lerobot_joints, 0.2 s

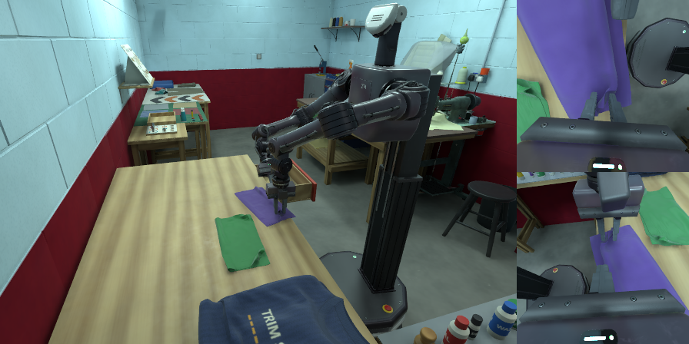R joints 39 32 -52 79 -69 6 17, 461 -15 863, -13 76 -64, 99 16 -2, 0. L joints 87 24 -119 90 -60 -3 69, 462 108 825, -1 0 -100, -100 -5 1, 22. Torso joints 780. Base. Camera 680 1085 1463, -12 -90 -42, -99 13 0
{"right_j1.pos": 39.0, "right_j2.pos": 31.7, "right_j3.pos": -51.8, "right_j4.pos": 78.9, "right_j5.pos": -69.2, "right_j6.pos": 6.4, "right_j7.pos": 16.8, "right_grip.pos": 0, "left_j1.pos": 86.8, "left_j2.pos": 23.6, "left_j3.pos": -118.9, "left_j4.pos": 89.7, "left_j5.pos": -59.9, "left_j6.pos": -2.7, "left_j7.pos": 68.7, "left_grip.pos": 20, "t1.pos": 779.8, "forward.pos": 0.0, "left.pos": 0.0, "turn_left.pos": 0.0}

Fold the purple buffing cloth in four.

{"right_j1.pos": 39.0, "right_j2.pos": 31.7, "right_j3.pos": -51.8, "right_j4.pos": 78.9, "right_j5.pos": -69.2, "right_j6.pos": 6.4, "right_j7.pos": 16.8, "right_grip.pos": 4, "left_j1.pos": 86.7, "left_j2.pos": 23.2, "left_j3.pos": -118.9, "left_j4.pos": 89.0, "left_j5.pos": -59.9, "left_j6.pos": -2.4, "left_j7.pos": 68.4, "left_grip.pos": 20, "t1.pos": 779.8, "forward.pos": 0.0, "left.pos": 0.0, "turn_left.pos": 0.0}
